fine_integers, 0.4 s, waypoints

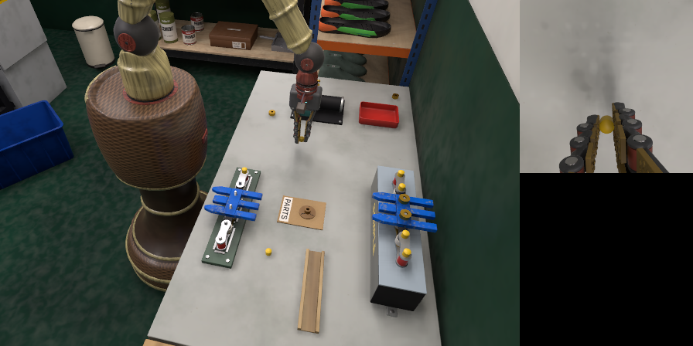R 555 -47 864, 1 0 -100, -100 7 -1, 14. Base. Camera 562 -969 1623, -11 69 -72, 99 16 0
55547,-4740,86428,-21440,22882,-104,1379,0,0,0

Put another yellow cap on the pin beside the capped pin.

47582,-15352,90215,-21462,22908,-42,0,5,15,2
